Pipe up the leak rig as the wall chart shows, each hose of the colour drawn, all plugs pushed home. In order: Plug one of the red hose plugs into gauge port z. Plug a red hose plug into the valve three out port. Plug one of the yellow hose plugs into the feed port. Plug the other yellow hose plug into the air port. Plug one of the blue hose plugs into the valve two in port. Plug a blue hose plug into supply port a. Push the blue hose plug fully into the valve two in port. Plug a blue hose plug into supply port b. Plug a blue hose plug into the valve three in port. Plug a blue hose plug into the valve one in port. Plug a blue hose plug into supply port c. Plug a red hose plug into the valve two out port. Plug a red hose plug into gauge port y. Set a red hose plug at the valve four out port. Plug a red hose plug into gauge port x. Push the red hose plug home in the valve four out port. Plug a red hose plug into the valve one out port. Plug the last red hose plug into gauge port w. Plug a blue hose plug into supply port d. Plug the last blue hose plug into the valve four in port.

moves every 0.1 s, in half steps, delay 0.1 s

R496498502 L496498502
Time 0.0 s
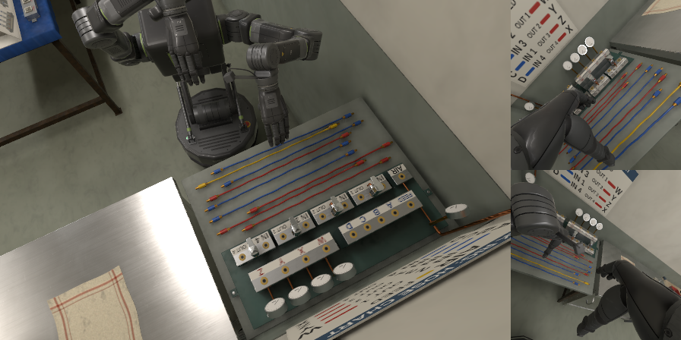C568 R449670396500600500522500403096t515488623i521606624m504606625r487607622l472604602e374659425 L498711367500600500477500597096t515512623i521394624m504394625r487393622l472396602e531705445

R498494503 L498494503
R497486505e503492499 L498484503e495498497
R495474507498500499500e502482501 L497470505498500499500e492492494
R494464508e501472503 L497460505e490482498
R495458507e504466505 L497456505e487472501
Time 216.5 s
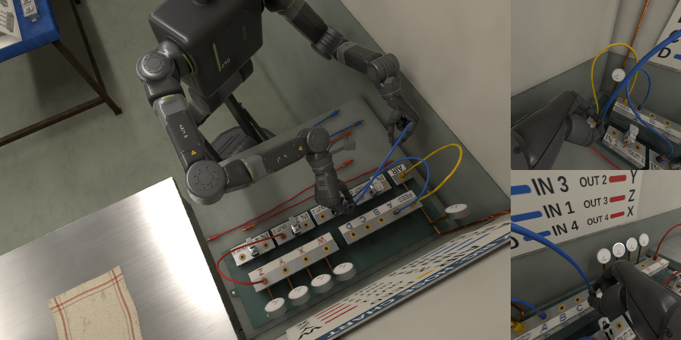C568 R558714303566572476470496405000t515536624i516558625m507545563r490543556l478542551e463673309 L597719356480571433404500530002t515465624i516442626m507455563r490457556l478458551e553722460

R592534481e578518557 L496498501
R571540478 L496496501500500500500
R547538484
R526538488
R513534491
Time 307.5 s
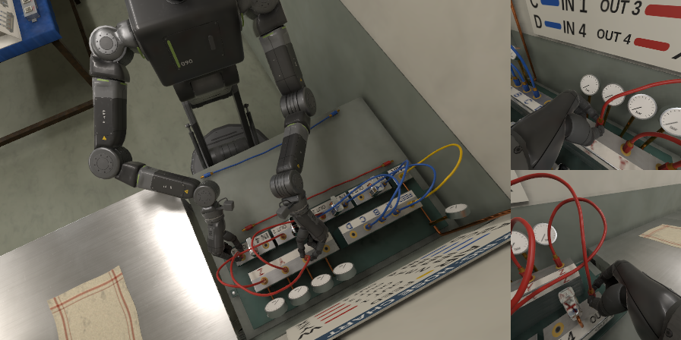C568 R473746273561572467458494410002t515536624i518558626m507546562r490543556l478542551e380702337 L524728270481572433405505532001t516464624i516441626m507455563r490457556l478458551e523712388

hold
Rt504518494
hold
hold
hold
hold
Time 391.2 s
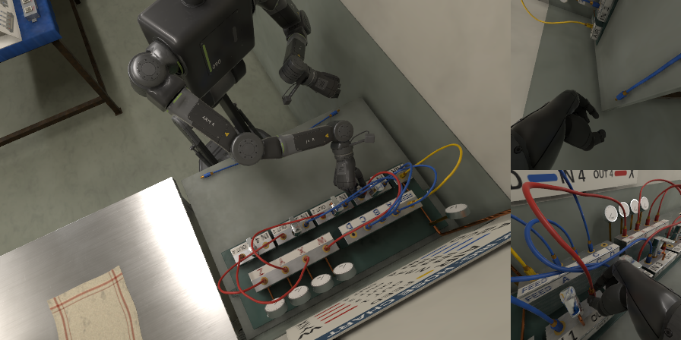C568 R574746323562572468458496409002t516535624i516559625m507545562r490544555l478542550e481701343 L557748425540577549419504559013t515473624i515433625m506457574r490460566l479461560e527731491

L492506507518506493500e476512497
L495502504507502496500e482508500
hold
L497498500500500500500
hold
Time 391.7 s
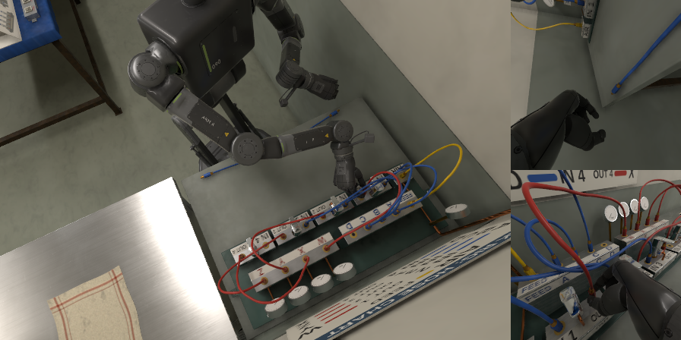C568 R574746323562572468458496409002t516535624i516559625m507545562r490544555l478542550e481701343 L557749427544570556421500562013t515473624i515433625m506457574r490460566l479461560e521733490

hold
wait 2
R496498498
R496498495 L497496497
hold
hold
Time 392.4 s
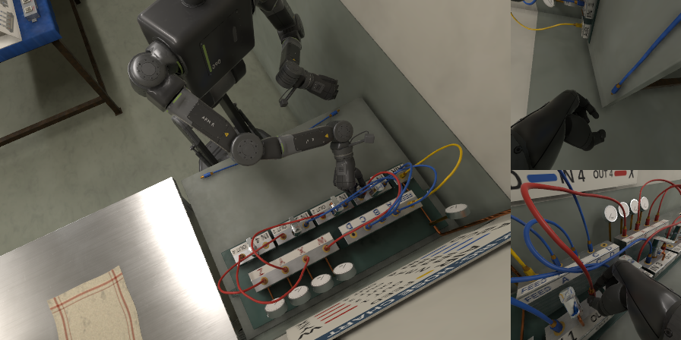C568 R574746323562572468458496409002t516535624i516559625m507545562r490544555l478542550e480701343 L557749427544570556421500562013t515473624i515433625m506457574r490460566l479461560e521733490

hold
L497498500
hold
hold
hold
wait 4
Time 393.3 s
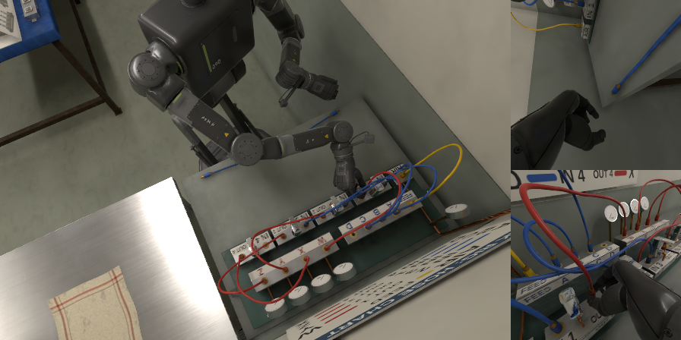C568 R574746322562572468458496409002t516535624i516559625m507545562r490544555l478542550e480701343 L556749426544570556421500562013t515473624i515433625m506457574r490460566l479461560e521734490

hold
hold
hold
hold
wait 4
R497498500
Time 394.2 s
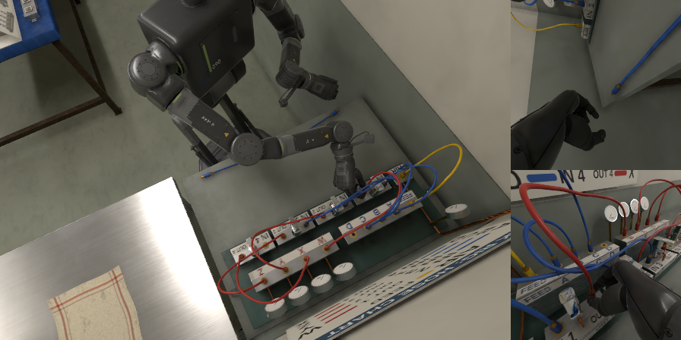C568 R574746322562572468458496409002t516535624i516559625m507545562r490544555l478542550e480701343 L556749426544570556421500562013t515473624i515433625m506457574r490460566l479461560e521734490

R494506500506500500500
R493512501508500501500
R494510500
R497506500503500500500
R497506500t501518493m500500501r500500501l500500501
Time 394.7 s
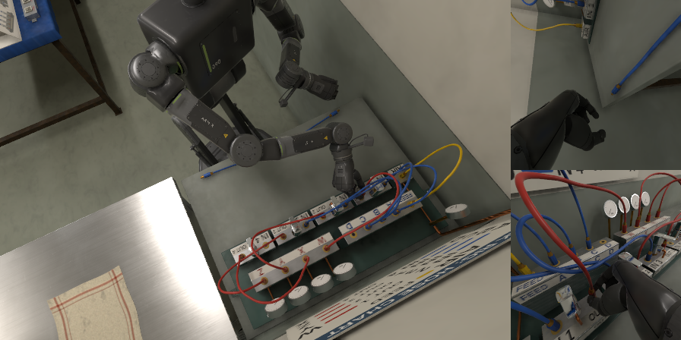C568 R574748323562573471458500409002t516535624i516559625m507545562r490544555l478542550e480701343 L556749426544570556421500562013t515473624i515433625m506457574r490460566l479461560e521734490

R497506500
R499508498
R499510498
R499512498
R499512498t502521492i503480492
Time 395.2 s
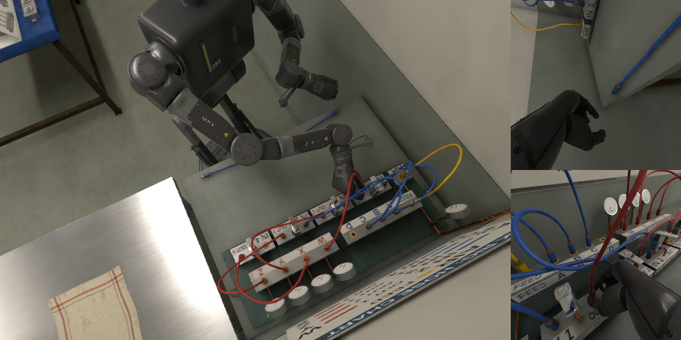C568 R574750323562573471457500409001t516536624i516559625m507545563r490544556l478542551e480702344 L556749427544570556421500562013t515473624i515433625m506457574r490460566l479461560e521734490

Rt502525490i504477490
R500510500t502528487i505473487
R500506500t502531485i506470485
Rt503534483i507467482
Rt503535482i507466481
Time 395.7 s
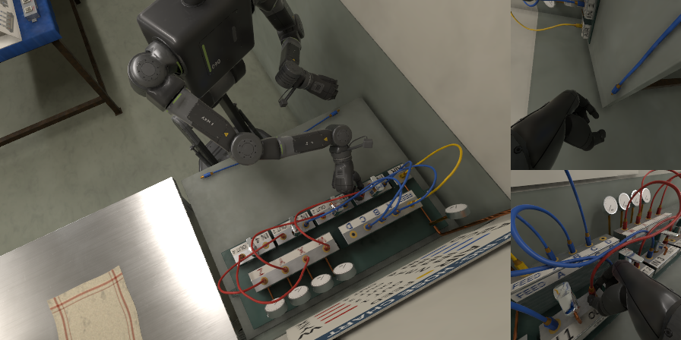C568 R574751322562573471457500410000t516537624i516559625m507545563r490544556l478542551e480702344 L556749427544570556421500562013t515473624i515433625m506457574r490460566l479461560e521734490

hold
hold
hold
hold
hold
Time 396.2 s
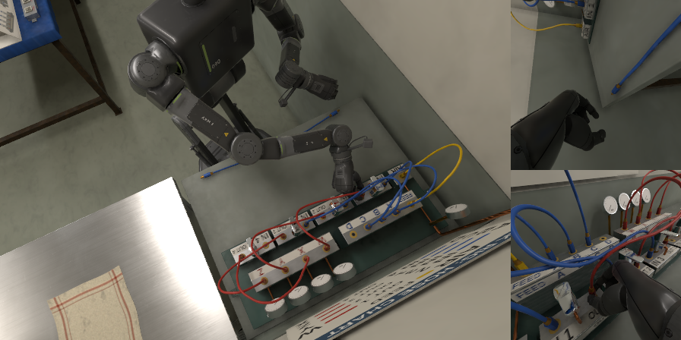C568 R574751322562573471457500410000t516537624i516559625m507545563r490544556l478542551e480702344 L556749427544570556421500562013t515473624i515433625m506457574r490460566l479461560e521734490

R501504502497500503500
R503502500493500504500t504537479i508463478
R504510502t504538479
R501518502
R498526504i508462477
R498532504
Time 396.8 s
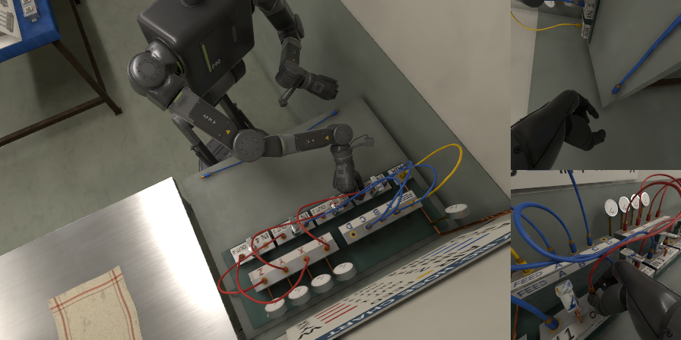C568 R574751323561572468457496410000t516537624i516559625m507545563r490544556l478542551e481702347 L556749427544570556421500562013t515473624i515433625m506457574r490460566l479461560e521734490

R498536504503498503500 L500500497
R501534504
R500532506
hold
R499518498
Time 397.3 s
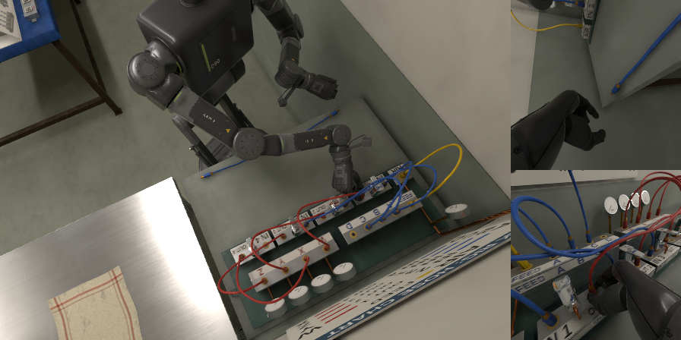C568 R574754323561572467458495409000t519541623i516562626m507545563r490544556l478542551e482703348 L556749427544570556421500562013t515473624i515433625m506457574r490460566l479461560e521734490

R499506496
R499506493
R499506496
hold
hold
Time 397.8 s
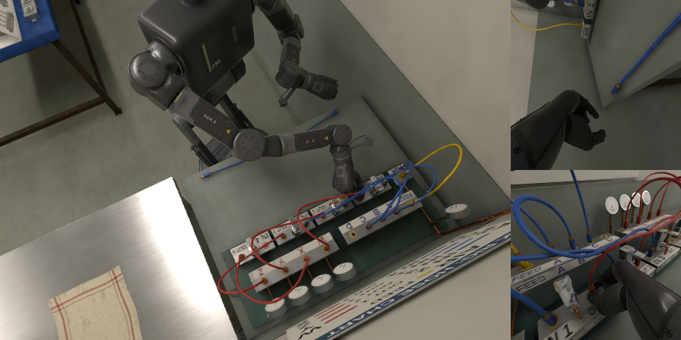C568 R574753323561573468458496409000t519541623i516562626m507545563r490544556l478542551e481703348 L556749427544570556421500562013t515473624i515433625m506457574r490460566l479461560e521734490

R499502496t501518492i504477491
R499498496t500501500i500499500
Rt500499500i499501500
R497496497i499502500e500492494
R490488501t500499499i500502499
R480476507t500499499i500502499
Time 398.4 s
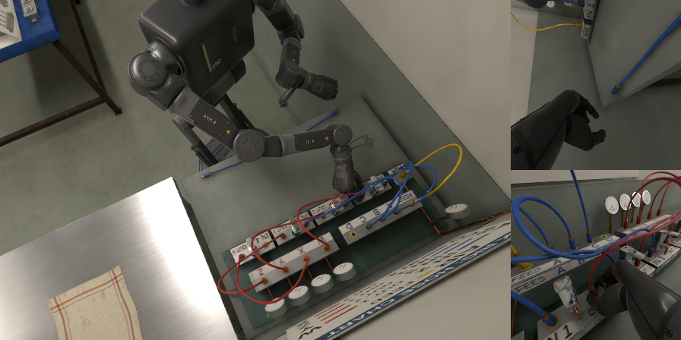C568 R574753323560573469458496409002t519537623i516564626m507545563r490544556l478542551e481703347 L556749426544570556421500562013t515473624i515433625m506457574r490460566l479461560e521733490

R466458516t498492500i499505500m500499504r500498503l501498502
R454444524t497491501i499503500m500498507r500499503l500499503
R456446522i499500500m500498507r500498506l500499504
R462454520l500499502
R463454519m500499503r500500504l501498504e485492473
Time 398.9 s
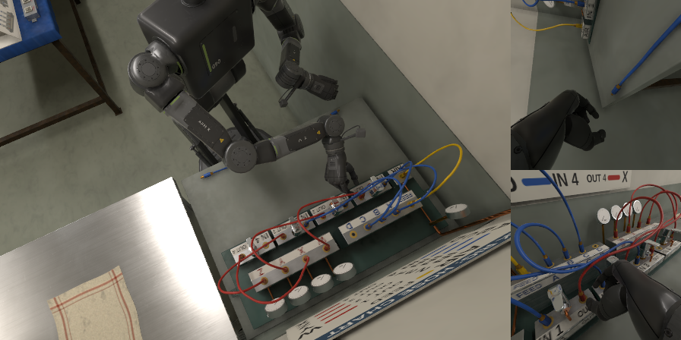C568 R566743327560573469458496409012t516529624i515568625m507543569r490542560l478541554e475703338 L556749426544570556421500562013t515473624i515433625m506457574r490460566l479461560e521733490

R459450520m500500502r500500502e485490471
R460452518m500500502r500500502l501499503e488490476
R465458517m500501502
R477472510r500499502l500500502
R488488505m499501502
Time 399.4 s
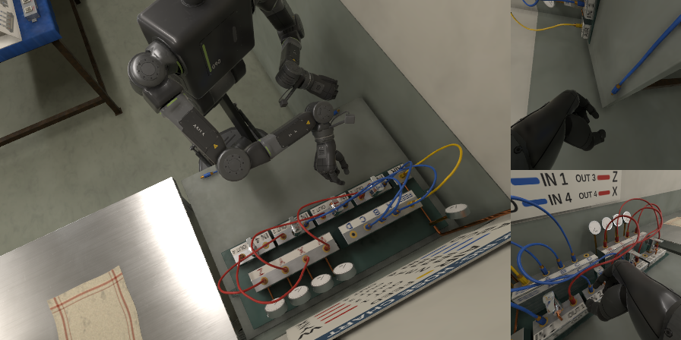C568 R557731332560573469458496409012t516528624i515567625m507543572r490541565l479539558e471701331 L556749426544570556421500562013t515473624i515433625m506457574r490460566l479461560e521733490

Rt499499501
hold
R497498500
hold
B500500499
B499501491
B498504475
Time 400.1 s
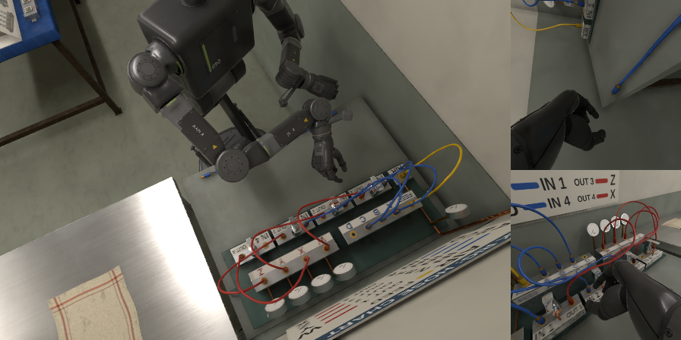C568 R555730333560573469458496409013t515527625i515567625m506543574r490540566l478539560e471701331 L556749426544570556422500562013t515473624i515433625m506457574r490460566l479461560e521733490

B498507458
B497509445
B496510436
B496511433
B496510435
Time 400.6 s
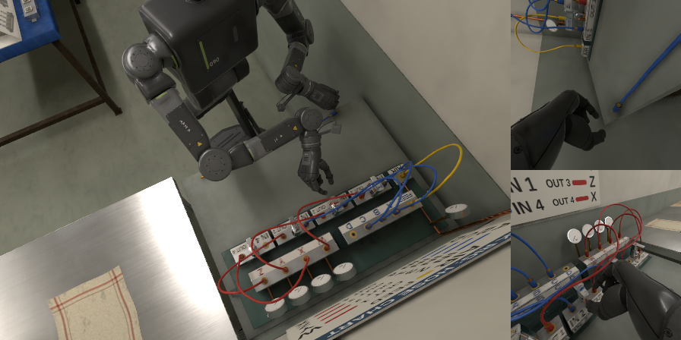C568 R538730320553574458442496419013t515527625i515567625m506543574r490540566l478539560e453701334 L557749412554570547434500575013t515473624i515433625m506457574r490460566l479461560e535733479

B497509442
B498507456
B498505472
hold
hold
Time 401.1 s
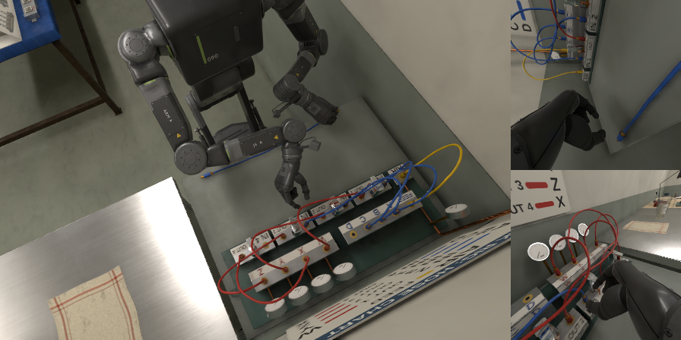C568 R522730311546573450430496429013t515527625i515567625m506543574r490540566l478539560e442701338 L555749399561570538447500585013t515473624i515433625m506457574r490460566l479461560e543733470

hold
R498498499
hold
hold
hold
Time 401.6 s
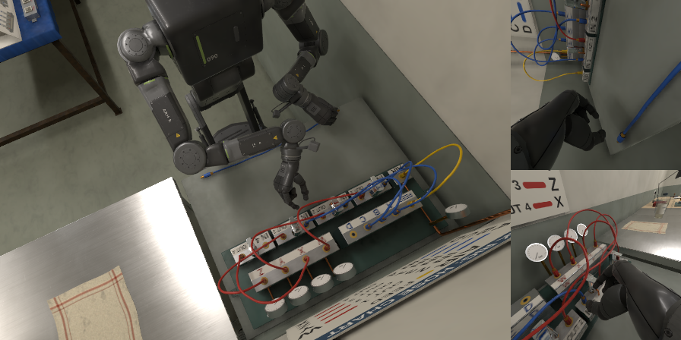C568 R522730311546574450430496429013t515527625i515567625m506543574r490540566l478539560e442701338 L555749399561570538447500585013t515473624i515433625m506457574r490460566l479461560e543733470

hold
hold
Re498520512
Re499548531
Re500564546
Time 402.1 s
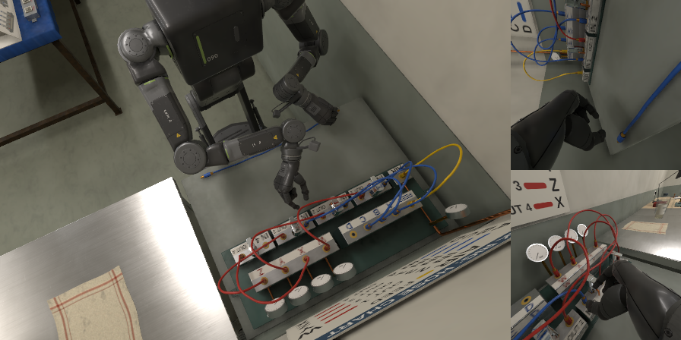C568 R522730311546574450430496429013t515527625i515567625m506543574r490540566l478539560e442702339 L555749399561570538447500585013t515473624i515433625m506457574r490460566l479461560e543733470

Re502564554
Re505560560
Re509556565
Re514552570
Re516546573
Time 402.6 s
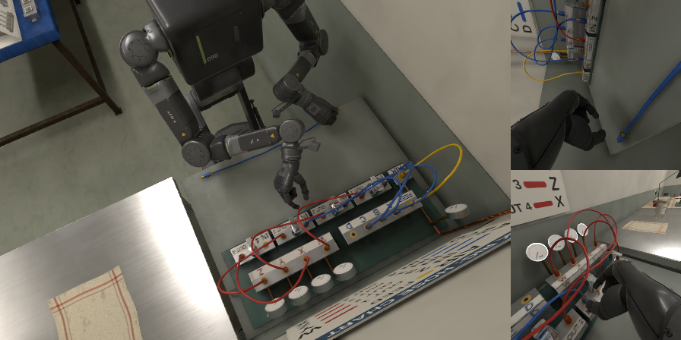C568 R522730311546574451430496429013t515527625i515567625m506543574r490540566l478539560e443720357 L555749399561570538447500585013t515473624i515433625m506457574r490460566l479461560e543733470

Re521540576
Re524534580
Re517520555
hold
hold
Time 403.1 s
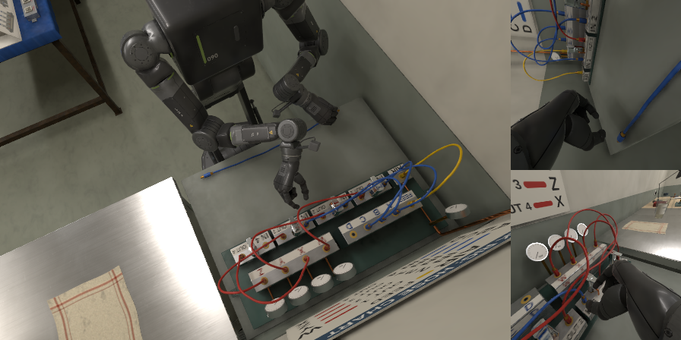C568 R522730311546574451430496429013t515527625i515567625m506543574r490540566l478539560e448727371 L555749399561570538447500585013t515473624i515433625m506457574r490460566l479461560e543733470

R468506505501496507500t500502500i500499500e470506481 L508506518500498500500t500499500i500501500e485502531
R439512511503492515500t500505499i500496499l501500499e438512463 L520514539500496500500t500497499i500503499e470500561
R414516518504488521500t501509498i501492498m500500498r500500498l501500498e420520467 L525522550501496498500t501490498i501510498m500500498r500500498l500499498e471494573
R402518523507486524500t500500499i500499500m501500500r499500500l501500500e416524483 L522526547501496498500t500498500i500502500m500499500r499500500l500499500e487486564
R397522525507486524500t500497501m500500501r500500501l500500501e411524491 L515520534t501493498i501507498m500500499r500500498l500500499
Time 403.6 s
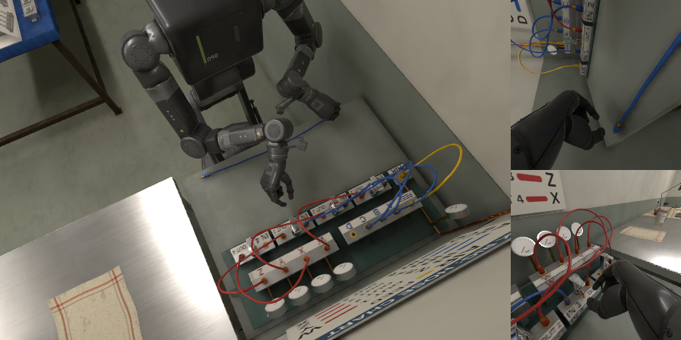C568 R509733314540579454435490425005t515533624i516562624m506543573r490540565l479539559e437729366 L559753407560570539445500584004t516467623i516439624m506457573r490460565l479461559e538733480

R399520521507486524500r500500501 L507510516t499505501i499496501m500500501r500500501l500500501
R399522521508486527500
R400522519508486527500e414514511 L499500497m500500501
R399524521506486526500e417522538
R399522521506486526500e424526563
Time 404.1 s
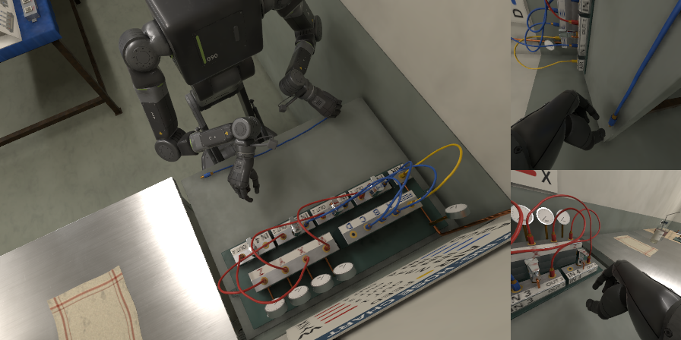C568 R482739320526589464449481416011t515528625i515565625m506543574r490540566l479539560e414734366 L560755410560570540445500583010t515471624i515436625m506456574r490460566l478460559e539731486

R399522524508486527500e428524575
R404520524507486529500e434516577
R418520523507484529500e447512571
R434520523506484531500e460506560
R451518523506484533500e472504546
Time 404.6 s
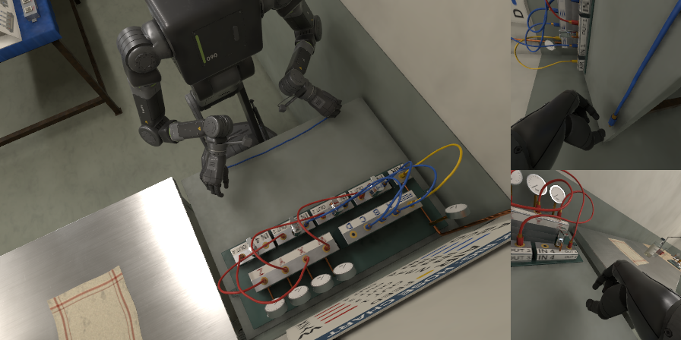C568 R455745328505596472469475408011t515528625i515565625m506543574r490540566l479539560e393740387 L560755410560570540445500583010t515471624i515436625m506456574r490460566l478460559e539731486

R464514523506482533500e482502536
R473514524507482532500e491504532
R478512522508484530500e496504528
R489508512505490519500e500502516
R496502503
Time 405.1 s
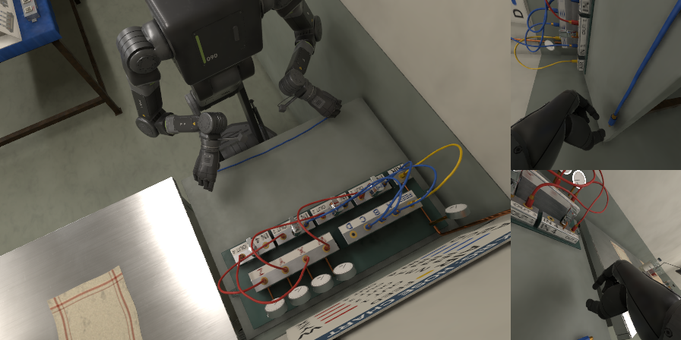C568 R448748333484596477489475404011t515528625i515565625m506543574r490540566l479539560e391740393 L560755410560570540445500583010t515471624i515436625m506456574r490460566l478460559e539731486

hold
hold
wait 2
R505502496 L502500497
hold
L502500497
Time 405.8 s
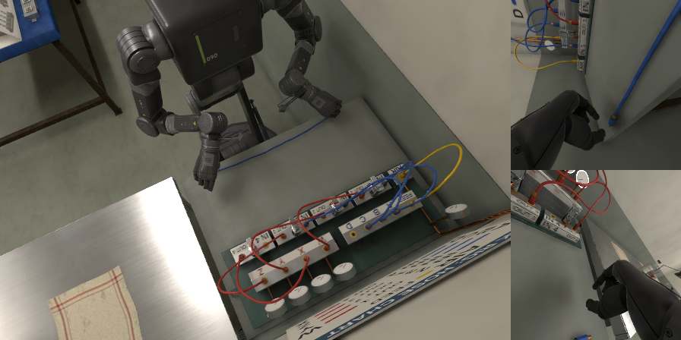C568 R448749333483596477490475404011t515528625i515565625m506543574r490540566l479539560e391740394 L560755410560570540445500583010t515471624i515436625m506456574r490460566l478460559e539731485

hold
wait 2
Re507502513
Re513504526
hold
hold
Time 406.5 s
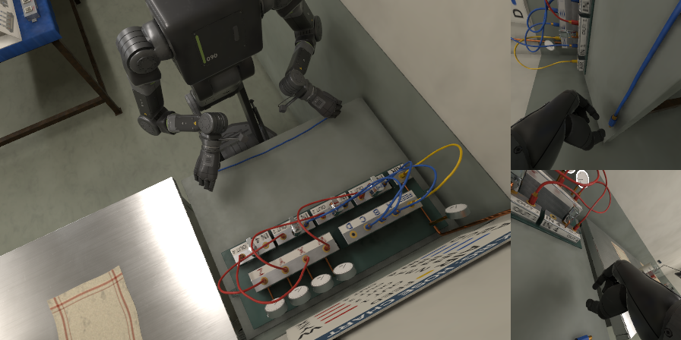C568 R448749333483596477490475404011t515528625i515565625m506543574r490540566l479539560e393741397 L560755410560570540445500583010t515471624i515436625m506456574r490460566l478460559e539731485

hold
R494504506504494514500e506502515
R490510517506486526500e507502524
R491512525507482532500e499502518
R493512526507482532500e495500504
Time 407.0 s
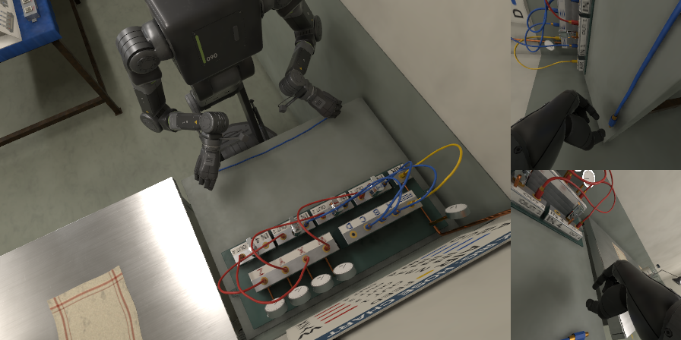C568 R446750336474594478499477403011t515528625i515565625m506543574r490540566l479539560e393741400 L560755410560570540445500583010t515471624i515436625m506456574r490460566l478460559e539731485

R492512523508482534500e499500511
R493512521507482532500e503500523
R494512524507482532500e502500517
R493512526509482533500
R492512523509482533500
